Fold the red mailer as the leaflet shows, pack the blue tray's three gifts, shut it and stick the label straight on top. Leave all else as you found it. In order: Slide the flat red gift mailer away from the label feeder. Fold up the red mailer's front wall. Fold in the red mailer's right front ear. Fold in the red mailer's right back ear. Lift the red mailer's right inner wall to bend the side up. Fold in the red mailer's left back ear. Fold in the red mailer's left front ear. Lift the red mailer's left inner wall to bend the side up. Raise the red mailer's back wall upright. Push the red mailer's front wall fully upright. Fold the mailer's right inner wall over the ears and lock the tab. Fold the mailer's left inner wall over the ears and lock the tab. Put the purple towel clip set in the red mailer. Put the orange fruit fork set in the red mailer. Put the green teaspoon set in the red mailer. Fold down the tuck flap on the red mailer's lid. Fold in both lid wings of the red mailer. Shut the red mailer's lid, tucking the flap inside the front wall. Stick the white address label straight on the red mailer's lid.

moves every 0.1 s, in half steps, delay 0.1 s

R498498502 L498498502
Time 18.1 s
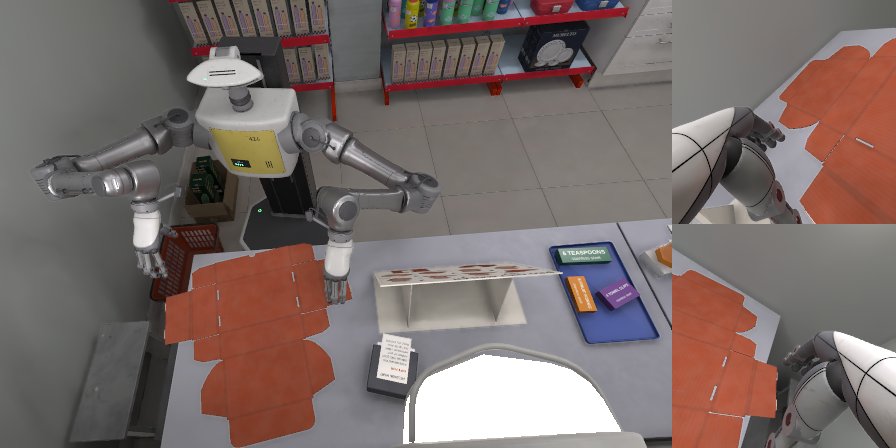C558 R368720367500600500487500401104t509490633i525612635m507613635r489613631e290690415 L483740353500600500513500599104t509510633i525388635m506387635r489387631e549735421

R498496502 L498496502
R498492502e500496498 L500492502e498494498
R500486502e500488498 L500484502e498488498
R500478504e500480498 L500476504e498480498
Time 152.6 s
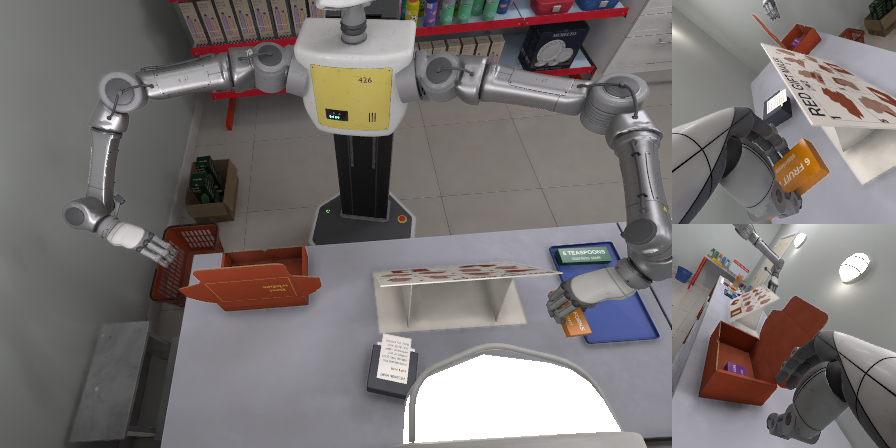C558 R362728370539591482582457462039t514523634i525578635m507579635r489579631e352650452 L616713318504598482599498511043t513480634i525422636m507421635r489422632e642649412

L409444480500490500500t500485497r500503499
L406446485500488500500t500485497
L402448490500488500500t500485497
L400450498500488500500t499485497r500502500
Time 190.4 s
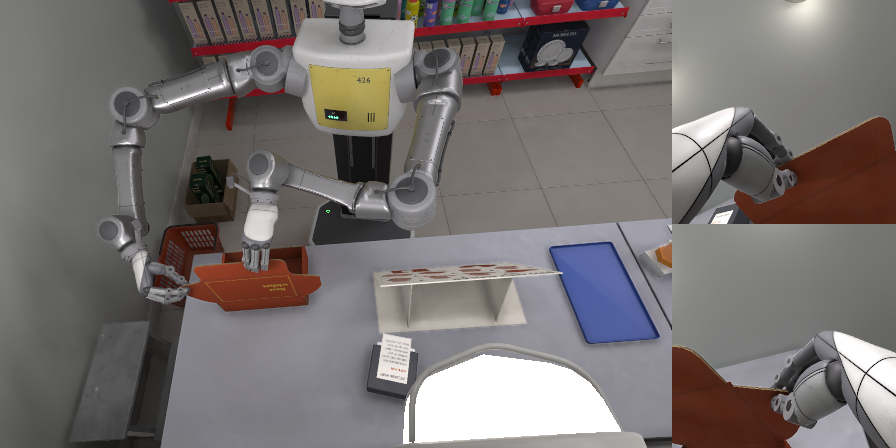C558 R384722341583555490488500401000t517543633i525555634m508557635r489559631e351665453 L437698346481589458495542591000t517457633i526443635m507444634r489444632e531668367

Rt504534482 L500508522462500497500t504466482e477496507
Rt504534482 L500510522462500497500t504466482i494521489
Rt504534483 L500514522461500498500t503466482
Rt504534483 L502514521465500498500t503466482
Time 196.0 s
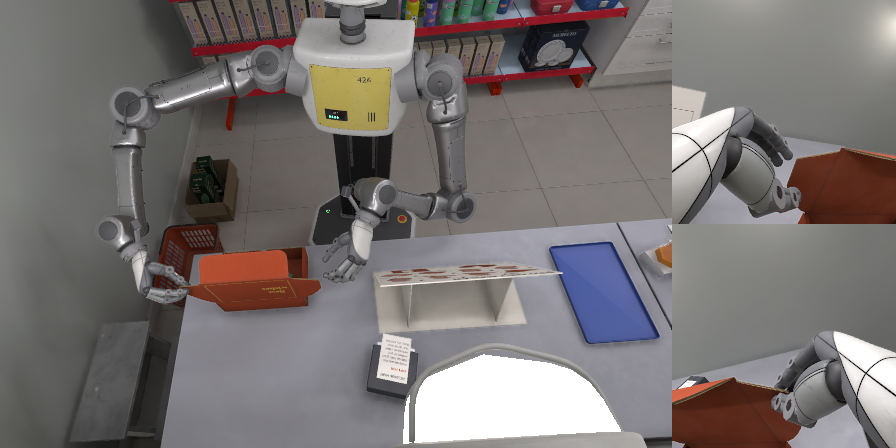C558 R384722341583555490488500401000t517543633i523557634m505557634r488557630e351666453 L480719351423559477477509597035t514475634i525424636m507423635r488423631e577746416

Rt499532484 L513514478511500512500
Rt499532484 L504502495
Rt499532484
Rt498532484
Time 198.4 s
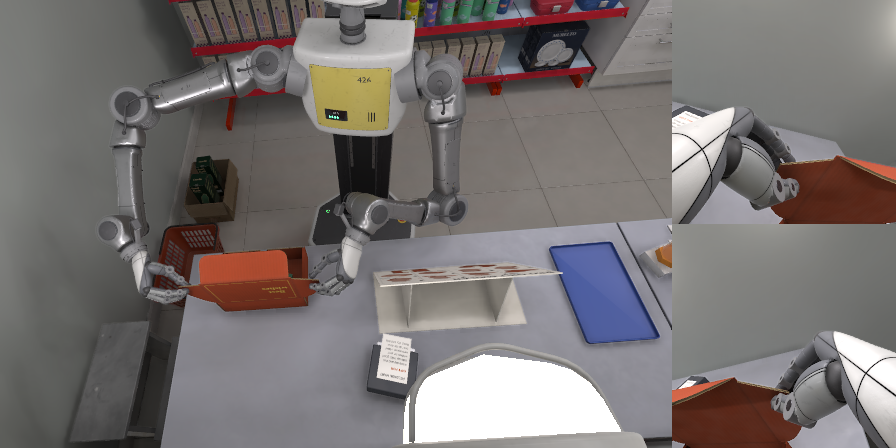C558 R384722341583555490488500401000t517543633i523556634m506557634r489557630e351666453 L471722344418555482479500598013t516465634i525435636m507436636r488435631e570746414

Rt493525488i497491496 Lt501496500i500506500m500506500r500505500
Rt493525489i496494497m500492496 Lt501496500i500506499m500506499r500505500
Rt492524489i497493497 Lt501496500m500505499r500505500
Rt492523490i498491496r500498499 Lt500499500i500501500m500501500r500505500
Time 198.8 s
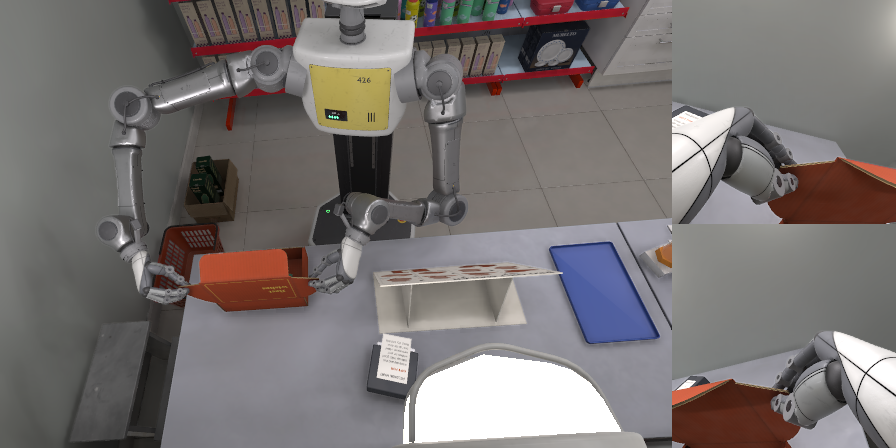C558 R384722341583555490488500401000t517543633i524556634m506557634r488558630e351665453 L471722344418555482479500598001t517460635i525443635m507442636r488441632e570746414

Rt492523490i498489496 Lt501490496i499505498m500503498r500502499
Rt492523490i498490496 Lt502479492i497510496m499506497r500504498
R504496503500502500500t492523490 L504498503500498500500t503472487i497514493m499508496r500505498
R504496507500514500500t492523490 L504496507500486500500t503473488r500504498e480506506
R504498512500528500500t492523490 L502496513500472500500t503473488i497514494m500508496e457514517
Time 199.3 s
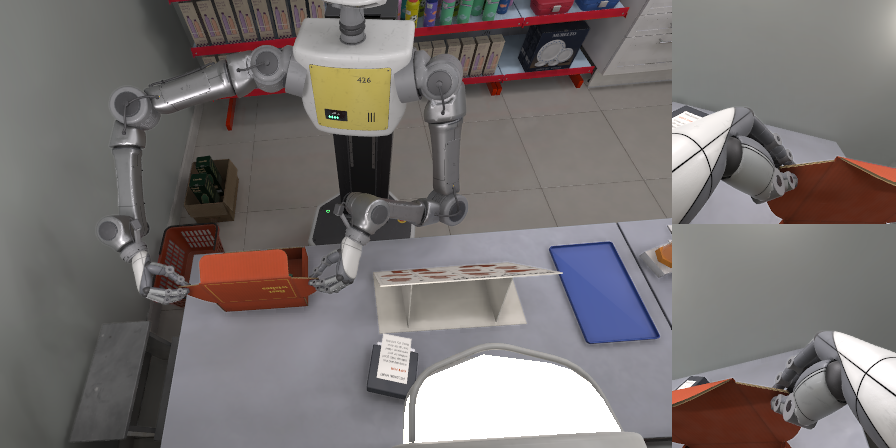C558 R384722341583555490488500401000t517543633i525556635m506557634r488557630e351665453 L471722344418555482478500598000t517458634i525445635m506443635r488443631e570746414

R502498517500534500500t491523490 L499496516500466500500t503473488r501505498e452510516
R502498517500536500500t491523490 L497496517500464500500t503473488r501505498e458502501
R505498513500538500500t491523490 L498498514500464500500t503473488e463496490
R506500512500538500500t491523490m500491495 L500498513501464502500t503473488e463492485
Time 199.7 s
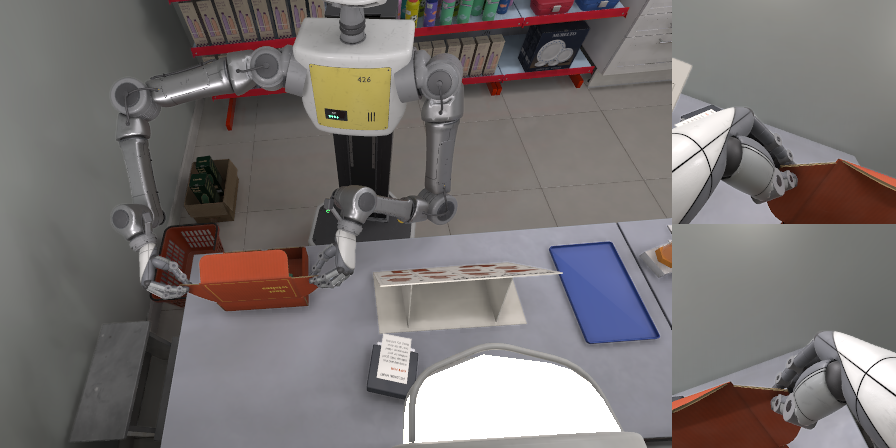C558 R384722343579554471466500406000t517543633i525556635m506557635r488558630e348666463 L471722346425555465458500591000t517458634i525445635m507443635r489442632e562748416

R506498512500538500500t491523490 L498498514501462502500t503473488e452494493
R506498515500536500500t491523490i498491496 L497498515500462500500t503473488i497513494
R507500519500536500500t491523490 L494498519500464500500t503473488r500507497
R512500523499538498500t491523490 L491498522500464500500t503473488i497512494
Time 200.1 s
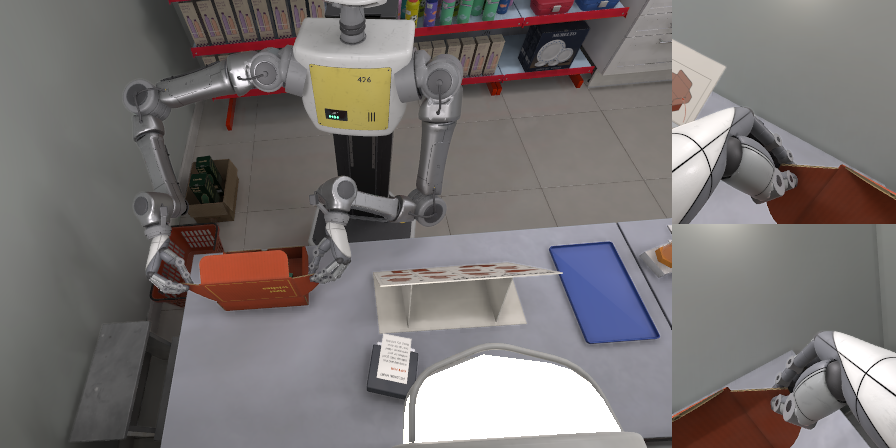C558 R385722344568555452443500418000t517543633i525556634m507558635r488560631e348678474 L470722348436555446435500576000t517458634i525446635m508443636r489440632e552747415

R515500528499538498500t491523490e510554524 L487498527501464502500t503473488e427496515
R520500530499536498500t491522490e511544517 L481498530501464502500t503473488m498510495e431486502
R530498532500528500500t492522490e510536511 L473498532500472500500t503474488r500508496e443480489
R539498532501518497500t492522490 L465498532500482500500t503474488e454476481
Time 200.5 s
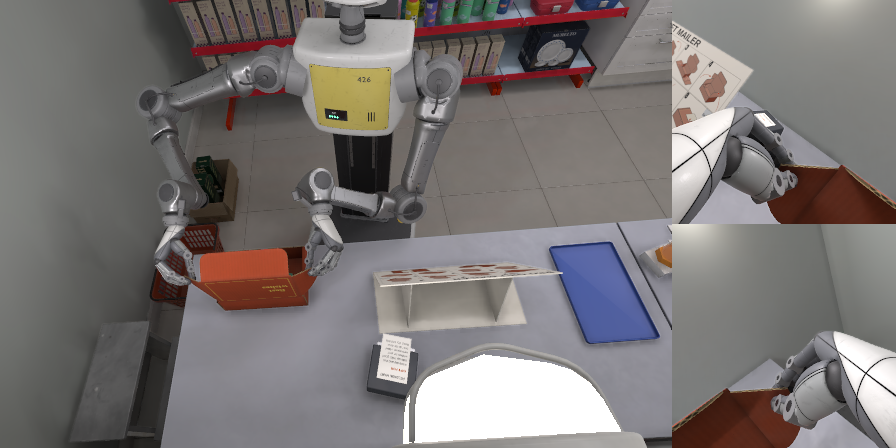C558 R386722349553555435423499436000t517543633i525556634m507558635r488561631e350689481 L468722352452555431418500557000t517458634i525446635m507442636r489440632e538746418

R549498529501508497500t492522491r501495498 L457498526501490502500t502474488r500506497e459474476
R554498522499504498500t492522491 L451498518501496502500t502474489i496514494m500508496r500503499e459474481
R558498513500502500500t491521491i498489495r501500500 L448498509501498502500t502474488i496516493r501500500e456476489
R559498506500502500500t492522490i498487494m499493496r500501501 L448498504t502474489i496516493m500506497r500499501e455478496
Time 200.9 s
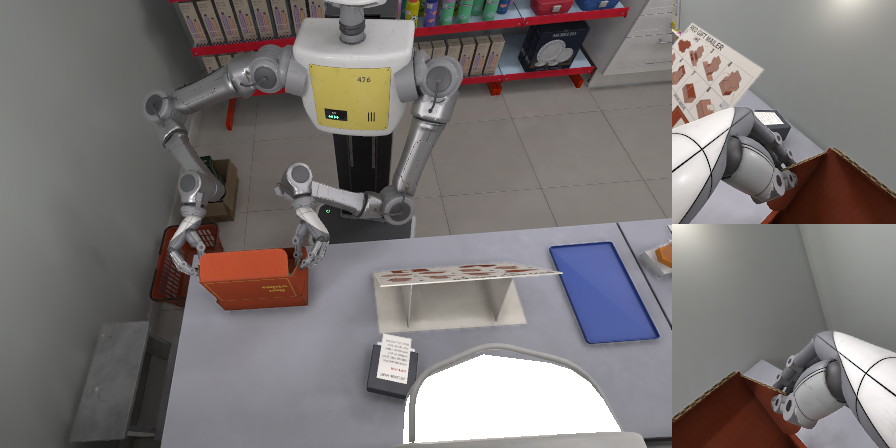C558 R393722355546554430417500445000t517543633i525558635m507556634r489555629e352694482 L460722357460554426412500548000t517458634i525443636m506445635r489446629e530742414

R546498501t492524490i498488496m499493497 L462500501502502499500t502473488m500506497e470484498
Rt503527488i497482493m499493497 Lt503473488i497520492m500509496
Rt503527489r500499500 Lt503473488r500501500
R526500498t503526488 Lt503473487i498522491
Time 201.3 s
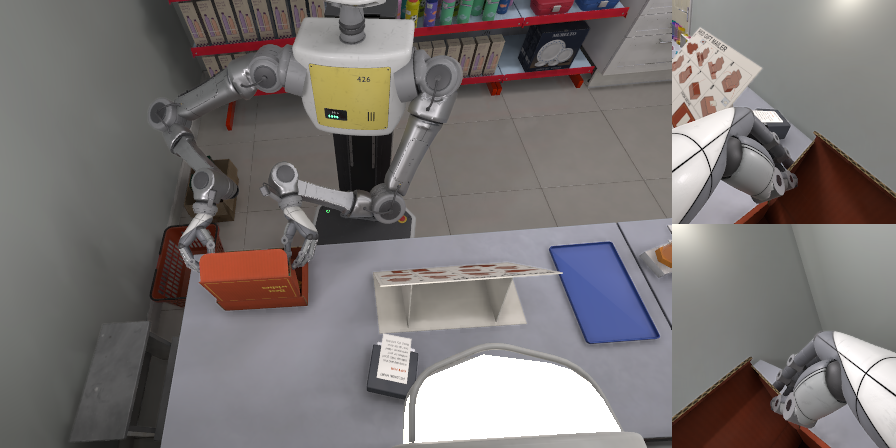C558 R398721356542555428414499449002t517542634i525562636m506559635r489557630e353699479 L455722358464555425410501544003t517458634i523438637m507441636r489445630e523738414

Rt503526488 Lt503474488
Rt503526488r500499500 L485498501t503474488r500501500
Rt503526488 Lt503474488
R526504502t502524489i497480492 L488502504499512503500t503475489i497521492m499511495
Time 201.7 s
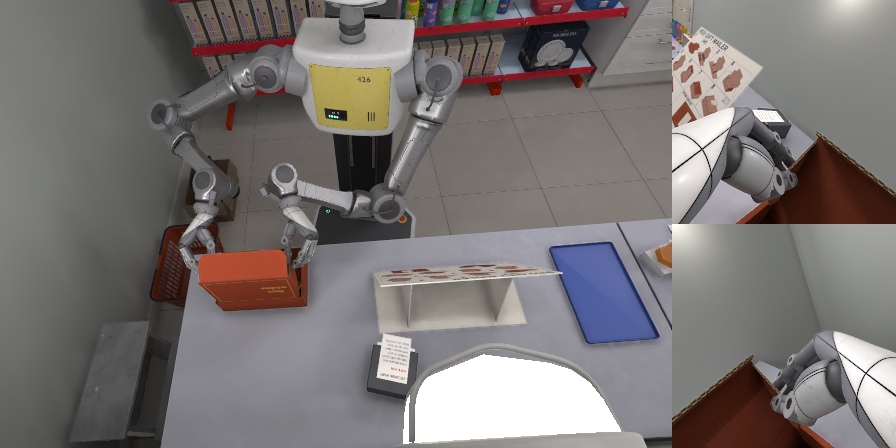C558 R398721356541555427413499450003t517543634i525564637m506560635r489555630e354699479 L454722358464555425410501544003t517458634i524438637m507441636r489446630e523738414

R529514517495494496500t502521491i498482493m500492497 L487512518496514505500t502479491i498519493m499510496e515508499
R531524534492500493500t502518492i498483494 L483522533492514506500t502481492i499518493m499509496e523514502
R528534542492504493500t502517493i499484494m500492497e534570544 L485532541490514507500t502482493i499517494e525518510
R525538539492506493500t501515494i498484495m499492497e548586550 L487538540493512508500t502483493i498517494m499509496e523518515
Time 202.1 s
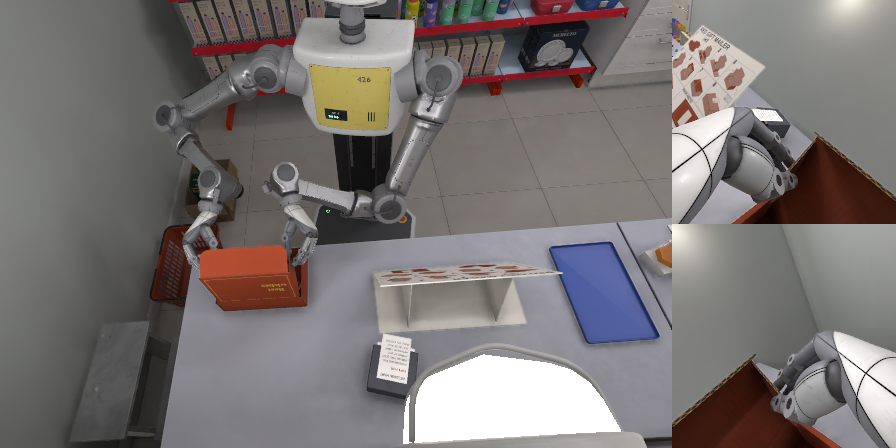C558 R399723359539551423411498454004t517543634i525565637m507561636r489555630e356704483 L454723361462551423411501545004t517459634i525437637m507440637r489447630e525740415

R519542537492508493500t501515495e561592554 L487542536494512505500t502484494i497517494m499508496e524518512
R515544533492508493500t501514495r500501500e566586554 L491544531494512505500t502484494i497516494e526516511
R510548529493510495500t501514495i498485495m500494497e563572549 L496548527496512505500t502484494r500499500e529516508
R506552526493512495500t501514495e569568548 L499550525496510505500t502483494e530514507
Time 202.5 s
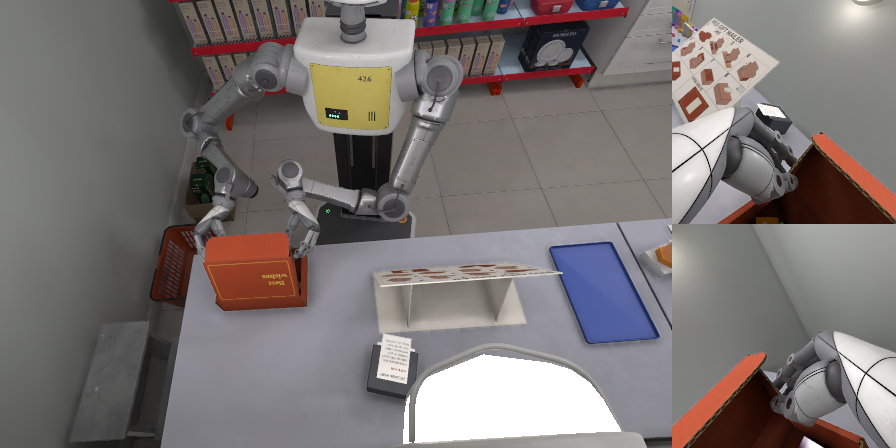C558 R400729368532543416407499464003t517542634i526564637m506559636r489555630e368723494 L454730369459542419411501546005t517460635i528437637m506442636r489447630e529743418

R502552521493512495500t501513495e582570546 L504550525497508504500t502484494i496514495m500505498e530512502
R500548518494510496500t501514494i497488496m500497499e584564540 L506546520497506504500t502484494i496513496e527510504
R505532509497506499500t501513495r500501501 L504530512501506502500t502484494
Rt501513495i497490497 Lt502484495
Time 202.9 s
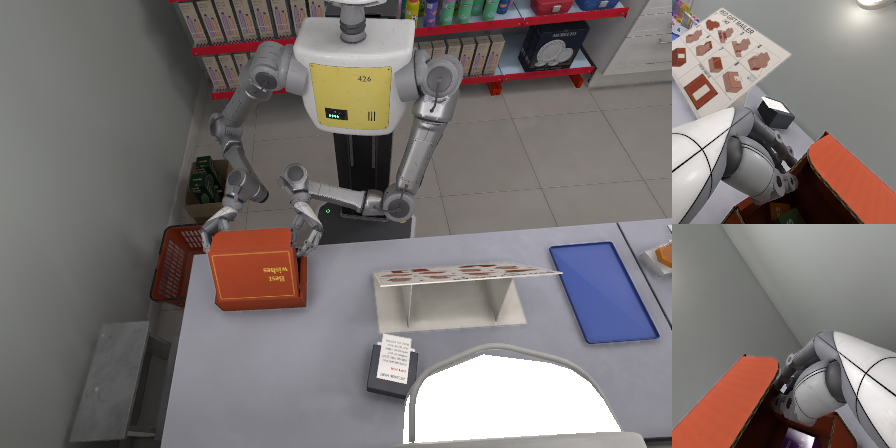C558 R398738373523537410403500475000t517544634i527562636m506558635r489556630e384737505 L455739375456536418412501547004t517461634i527439636m507442636r489446630e534746419

R507506496t501512496 Lt501485495m499506497
Rt501512496r500499500 Lt501485495
Rt501512496 Lt501489496i498508497m500504498
R506504495t501512495 L502502499504506500500t500497499i499502499m501501499
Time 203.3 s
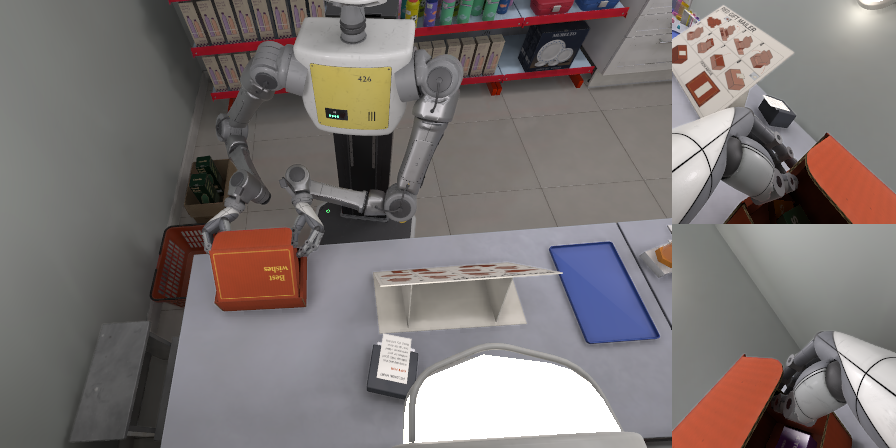C558 R398739374522536409403500477000t517544634i526561636m506558635r489557631e387739506 L455740375455536418412501548003t517460634i527439637m506442636r489446630e535746420

R502504495t501512495r500499500 L504502500503510501500t500501500i500499500m501499500
R502504495t501512495 L504502500503510501500r500499500
R502504495t501512496 L506502499502510499500i500499500m500499500r500498500e520508508
R503502496t501512495r500499500 L508502498502508499500t500500499m500498500r500498500
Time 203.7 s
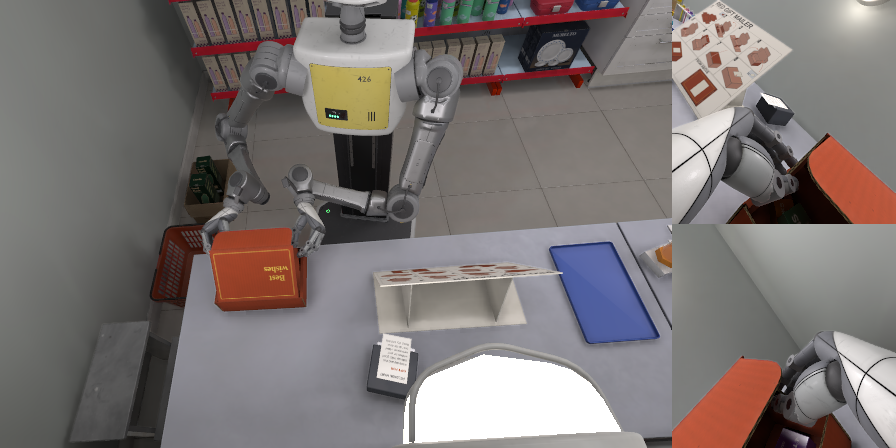C558 R397740374522536409403500477000t517544633i525561636m506558635r489555631e386739506 L455740375452536420414500551007t516462635i527438637m507441636r489446630e537747419

R503502496t501512495i498492497 L510502506502508499500t500503500i500497500m500496500r500496500e518514522
Rt501513495 L514500536t499507499i499491499m500491500r500490501e512526550
Rt501512495r500499500 L526492563502506499500t498510500i498490499m499490500r500487501e518532562
Rt501512496 L552480563504514498500t498511500i498490499m499489500r500486501e551534568
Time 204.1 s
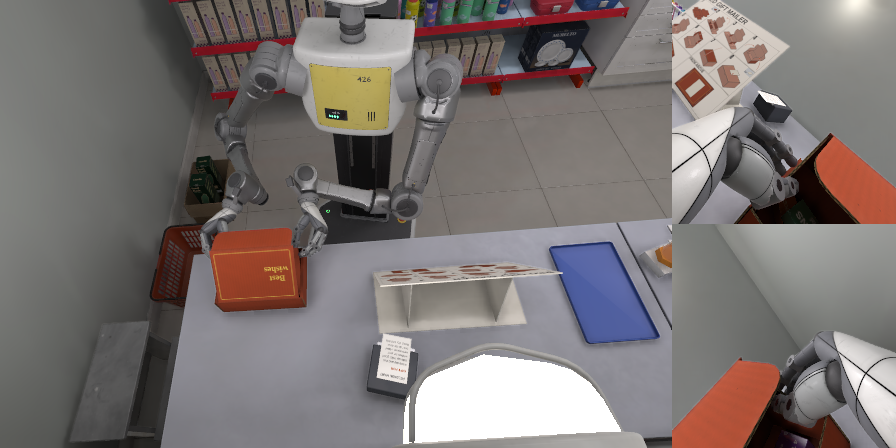C558 R396740373522537410403500476000t518544633i525560636m506558635r489554631e386738506 L457740378449537423417500556014t516466634i527434637m507437636r489440630e541750425

Rt501512496 L578470543506520495500t498510500i499492500m500490500r500487500e579534572
Rt501512496r500499500 L581466526507522492500t498509500i500491500m500489500r500488500e578526565
Rt500512495 L560462512506522490500t498510500i500490500m500489500r500488500e556514534
Rt500512495 L519458497507524483500t499508500i500491500m500491500r500490500e514498488
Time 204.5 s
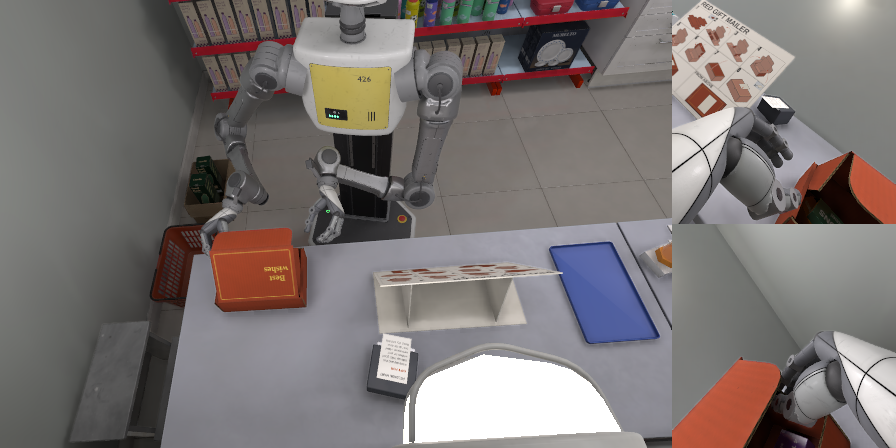C558 R396740373522537410403500476000t518544633i525560636m506558635r489554631e386738506 L469735388441543432425500566039t514478634i525422636m507423636r489423631e554757439

Rt500512495r500499500 L484456486506526477500t499504500e476488458
Rt500512495 L465454480507526474500i500498500e454480445
Rt500512496 L462454479508526476500e448476443
R506500499t500512496r500499499 L462456479510526475500t500499500e446472442
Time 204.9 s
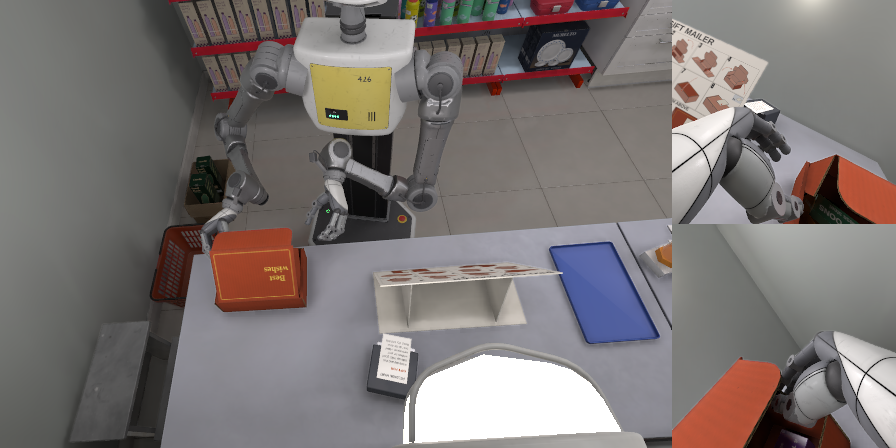C558 R396740373522537410403500476000t518544633i525560636m506558635r489553631e386738506 L468727387437556446439507579055t513485634i525414636m506414636r489414631e552755433

Rt500512496i499493498 L464456478509526473500
Rt500512496 L461458477507528474500
Rt500512495 L457460477507528474500e452452424
Rt500512495r500501500 L457464477507526474500e462436403
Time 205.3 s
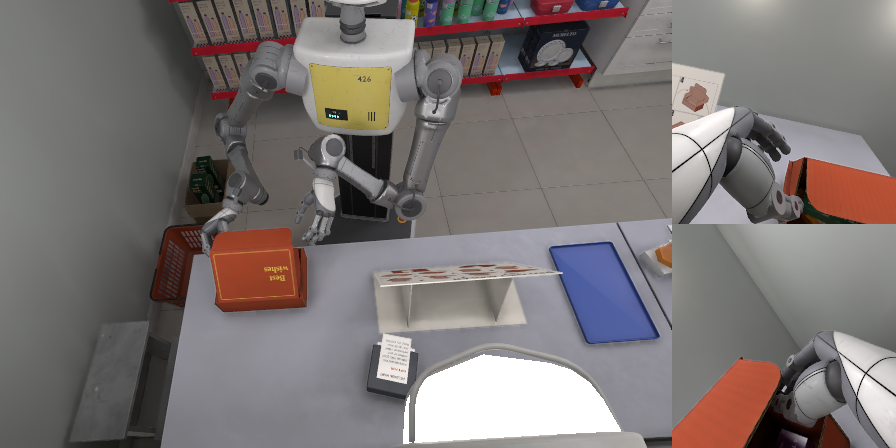C558 R396740373522537410403500476000t518544633i525561636m506558635r489551630e386738506 L460719382440571462457511590054t513484634i525414636m507414636r489413631e540748421

Rt500512495 L455464478505526475500e465432410
Rt500512496 L453468479505528475500e464438431
Rt500512496 L452474480505528475500e463442445
Rt500512496r500501501 L448480482506528477500e471436439
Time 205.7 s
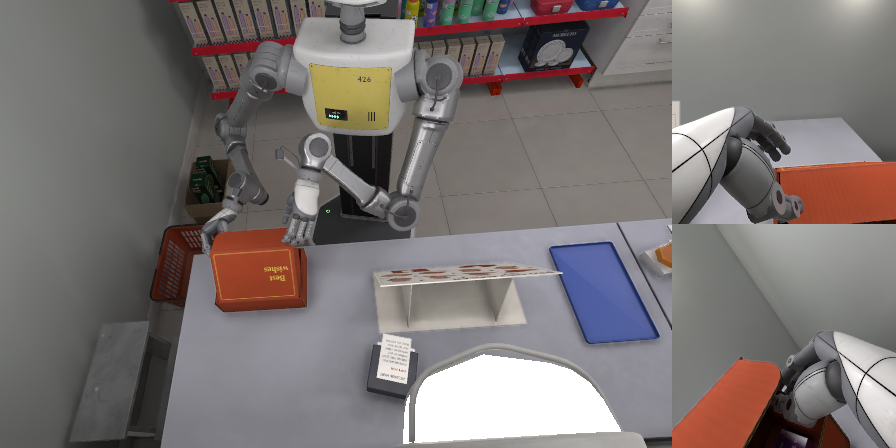C558 R396740373522537410403500476000t518544633i526561636m506559636r489552630e386738506 L450713378449583477478513597054t513484634i525414636m507414636r489413631e532735404

Rt500512495 L446486483508528476500e480424430
Rt500512495m500496498 L443496482508528476500e487418430
Rt500512495r500499500 L440506484509530478500e488416437
Rt500512495 L437518487510528479500e487416444
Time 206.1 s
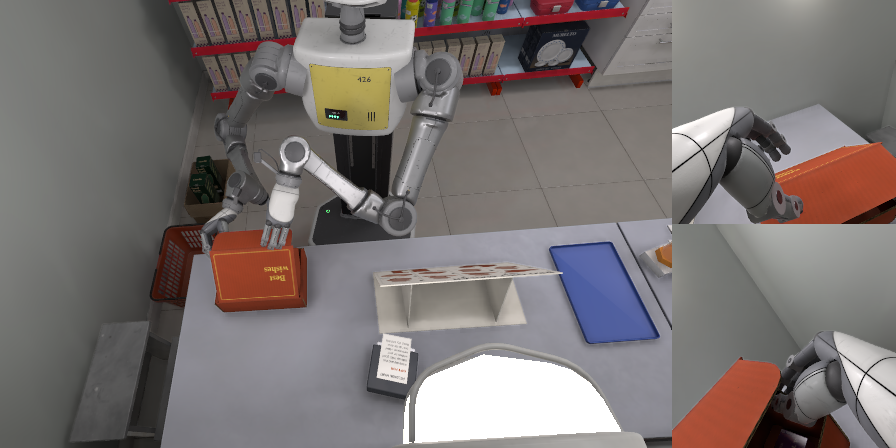C558 R396740373522537410403500476000t518544633i526561636m507559636r489553631e386738506 L438711375462592491501510599054t513484634i525414636m507414636r489413631e527720390

Rt500512496 L441522490511526481500e486422455
Rt500512496 L465516493506516490500e492452475
Rt500512495r500499500
Rt500512495
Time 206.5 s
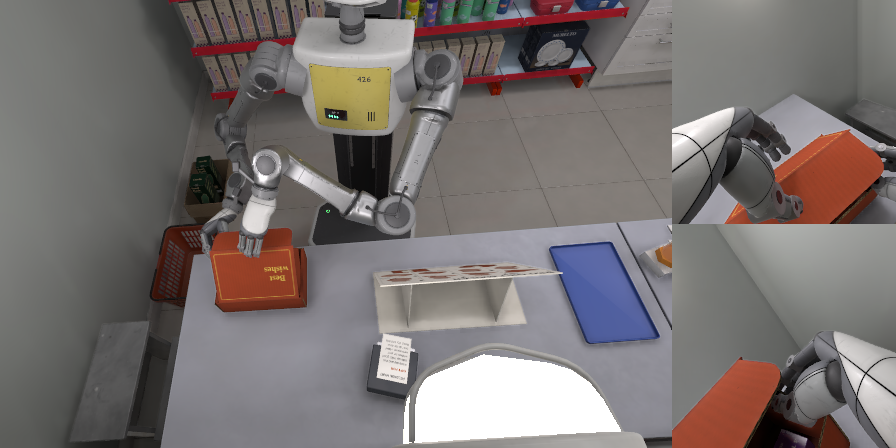C558 R396740373522537410403500476000t518544633i526560636m507559635r489552631e386738506 L427715373475597502519503598054t513484634i525414636m507414636r489413631e524705381

Rt500512495
Rt500512496
Rt500511496
Rt500505498i499497499m500498499 L500504500498500501500
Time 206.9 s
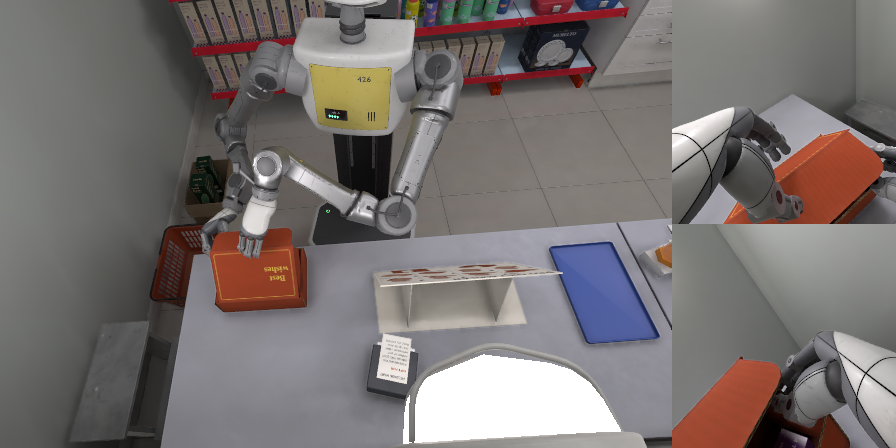C558 R396740373522537410403500476000t518544633i526561636m507559635r489551631e386738506 L427715373474597502519503598054t513484634i525414636m507414636r489413631e524705381

R505498502t500500499i500501500m500501500 L502510499496500500500e505492493
R506498504t500499500r500501500 L502516499496500500500e510486488
R505498504m500501500 L501518497496500500500e510486488
Rt500499500i500501500r500502500 L501518497494498501500e507490492
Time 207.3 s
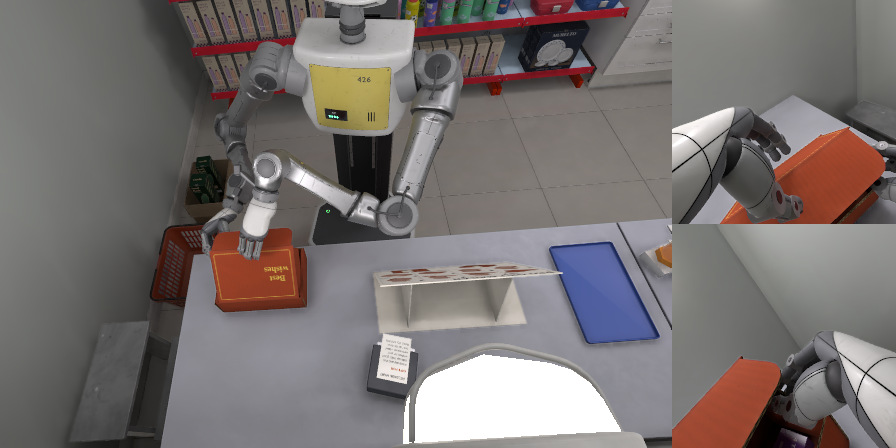C558 R397740373523537410403500476003t517543633i526563636m507560636r489552631e386738506 L427718372474597500519505598054t513484634i525414636m507414636r489413631e525704380

R503498505t500498500m500501500r500503500 L500516500e507490492
R496496522500496500500t499495500i499505499m500506499r500506500e506496529 L501512502496500502500e506486490
R486494552500490500500t498490501i499508499m500511499r500508500e509484565 L503506501e505482488
R473490557501480502500t498489501i499510498m499512499r500511500 L504502503497500499500e503482489
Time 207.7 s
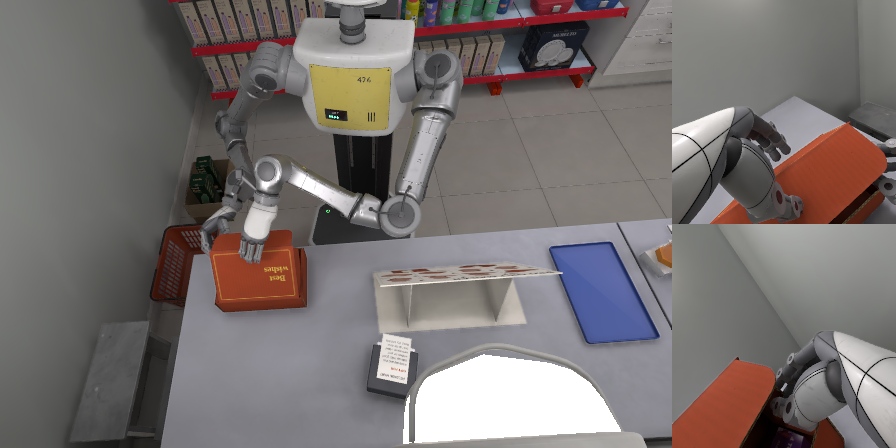C558 R396740376525537410404500474010t517539633i525566636m507564635r489556631e386738509 L426721371474596496519509598054t513484634i525414636m507414636r489413631e527701378

R461486538502470504500i500506499m500506500r500509500 L502500504e502482490
R453484517504464503500i500501500r500511501 Le502480490
R452484507505462502500m500498500 L502504499e504480491
R454482506504462503500 Le504486494
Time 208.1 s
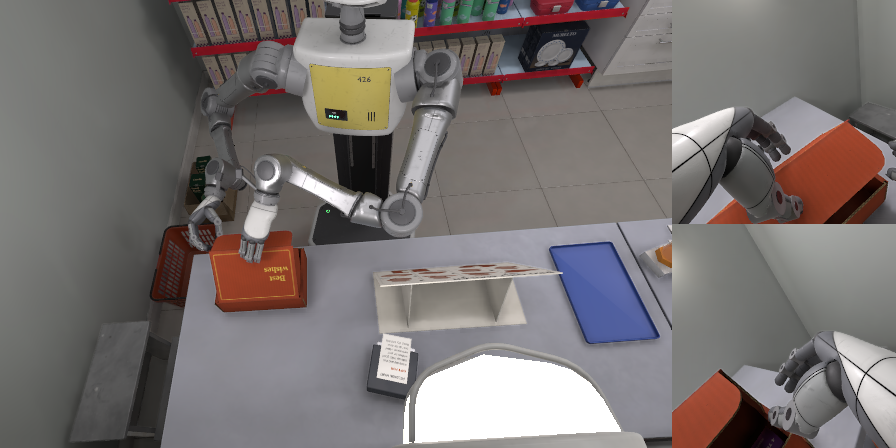C558 R388737384543539419412500453027t515530634i525573635m507573635r489569631e376723522 L426721372474597496518509598055t513485634i525414636m507414636r489413631e528697376

R456482507504462503500 L503500501498500501500
R459482503503462505500 L504500503
R463480494501462506500 L504502503t500500499
R473482482498464510500
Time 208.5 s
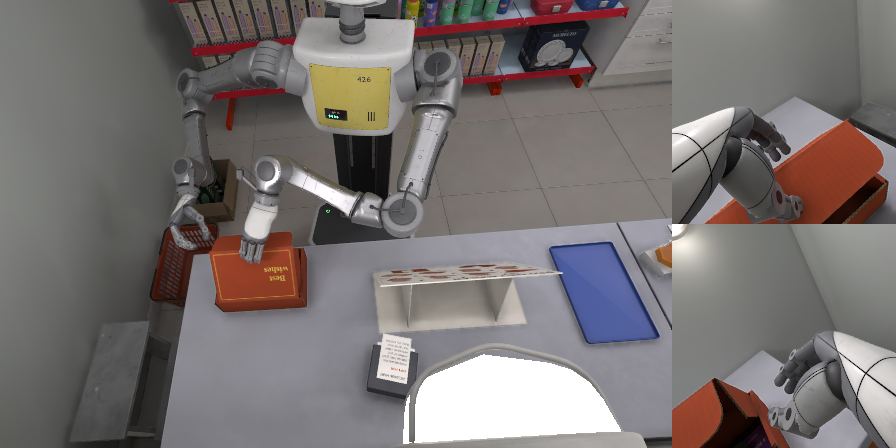C558 R379735385563543435428499430026t515530634i525572635m506571635r489572632e363704522 L427722372474596495518510598054t513484634i525414636m507414636r489413631e528696375

R486484469497466515500 L503502501498500501500
R497486459494468519500
R501486454492468520500 L503502501
R505486453492468520500
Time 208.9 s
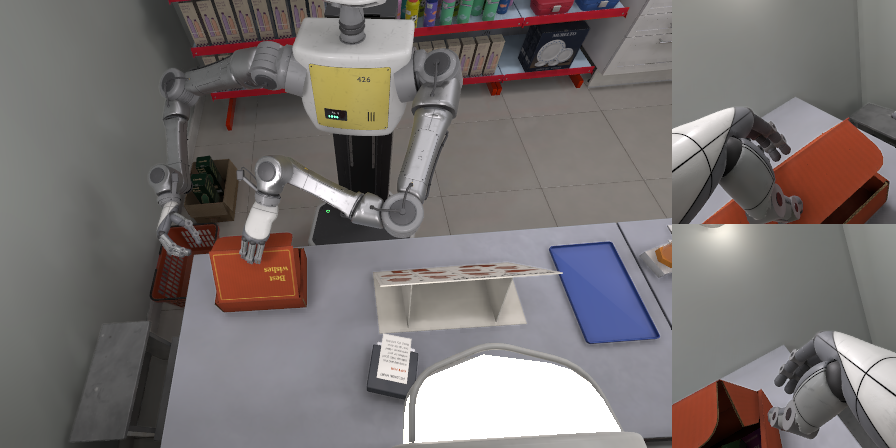C558 R377732378572548450449489415026t515530634i525572635m506571635r489572632e356696512 L427722371474596494518511598055t513485633i525414636m507414636r489413631e528696375

R508488451492468520500 L502502504498500501500t500500501
R511488452492468520500
R514488452492468520500
R517488453492470520500e494500422 L503500501
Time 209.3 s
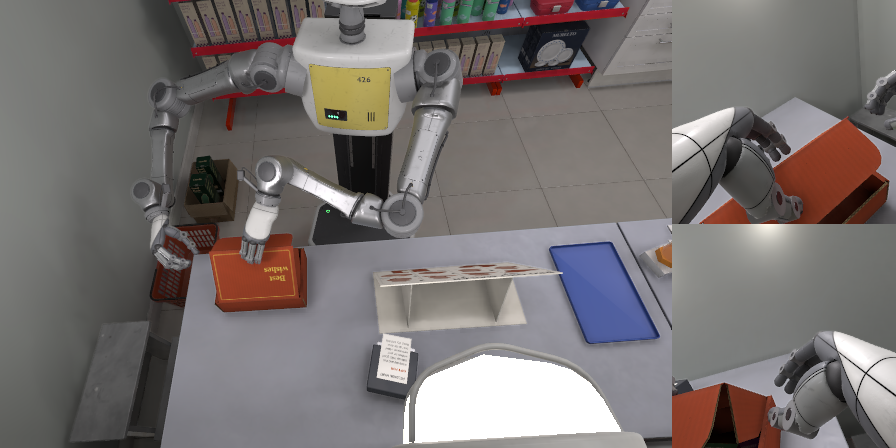C558 R379730368575556465472479406026t515530634i525572635m506571635r489572632e352693496 L426723372474596494518511598055t513485634i525414636m507414636r489413631e528696375

R519488454492468520500e497502420 L503502501497500499500
R523488457492468520500e501502423
R524488459490468521500 L502502504
R527490461491468522500
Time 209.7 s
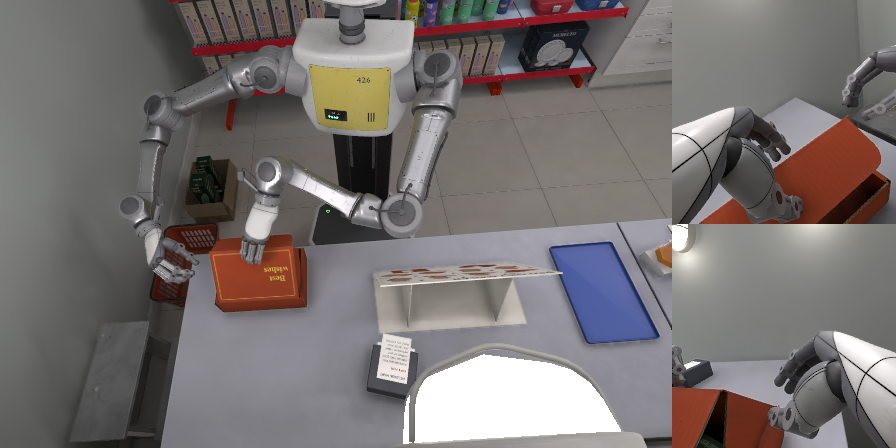C558 R382729359573565479498471404026t515530634i525572635m506571635r489572632e351693480 L426723371474596493518512598055t513485634i525414636m507414636r489413631e528696375

R528490463491470522500 L503502501498500501500
R529492465490470521500 L503502501
R529492469490468521500
R531492473492468520500 L502502504
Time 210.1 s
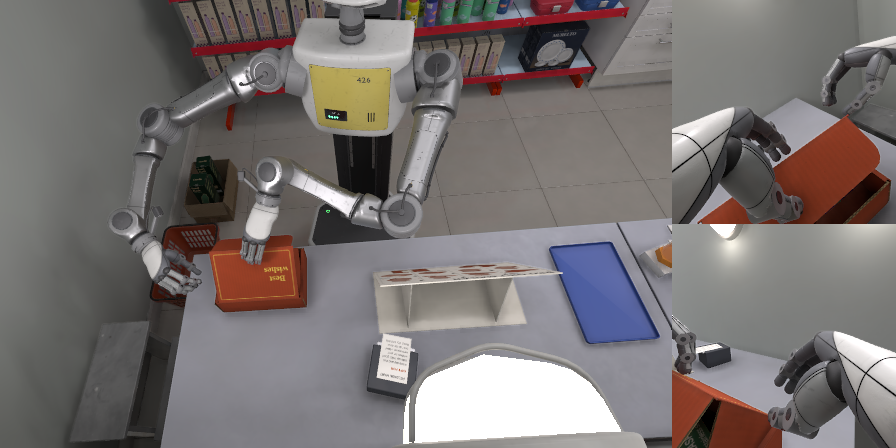C558 R388728351566574490525466409026t515530634i525572635m506571635r489572632e353692465 L426724372474596492518513598055t513485634i525414636m507414636r489413631e528697375

R531492473490470521500 L502502504498500501500
R533496476490470521500 L503502501
R533496481490468521500 L503502501
R535498484490468521500
